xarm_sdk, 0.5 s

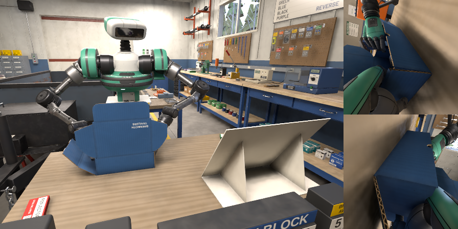R 511 -133 841, 88 2 -48, 2 100 6, 0, tips 19 37 107, 19 51 108, 7 45 62, -11 43 56, -22 42 51. L 480 88 828, 53 -1 -85, -5 100 -5, 5, tips 15 -39 123, 20 -58 124, 4 -59 124, -12 -60 121, -27 -63 109. Base. Camera 1259 -1 1252, -93 22 -29, 23 97 0
right.set_servo_cartesian([510.6, -133.4, 841.0, 172.4, 60.8, 172.4])
right.set_gripper_position(0)
right.move_thumb(19.0, 37.1, 107.0)
right.move_index(19.5, 50.9, 107.7)
right.move_middle(6.6, 45.3, 61.7)
right.move_ring(-10.5, 43.0, 55.7)
right.move_little(-22.0, 41.7, 50.5)
left.set_servo_cartesian([479.6, 88.2, 827.5, -176.8, 32.0, -175.7])
left.set_gripper_position(41)
left.move_thumb(15.4, -38.8, 122.5)
left.move_index(20.3, -57.6, 123.9)
left.move_middle(4.3, -59.3, 123.8)
left.move_ring(-12.3, -60.1, 121.2)
left.move_little(-27.3, -63.1, 109.0)
base.move(0.0, 0.0, 0.0)

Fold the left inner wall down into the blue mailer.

right.set_servo_cartesian([511.2, -134.2, 835.4, 171.8, 62.5, 172.0])
right.set_gripper_position(2)
right.move_thumb(17.7, 49.1, 100.9)
right.move_index(21.9, 39.2, 98.5)
right.move_middle(6.6, 45.2, 62.4)
right.move_ring(-10.3, 42.8, 55.7)
right.move_little(-21.5, 41.7, 50.5)
left.set_servo_cartesian([480.0, 87.7, 822.0, -178.3, 45.7, -176.4])
left.set_gripper_position(3)
left.move_thumb(16.5, -52.9, 116.9)
left.move_index(20.3, -49.5, 121.8)
left.move_middle(4.5, -53.9, 121.2)
left.move_ring(-12.1, -56.9, 119.6)
left.move_little(-27.2, -62.4, 108.6)
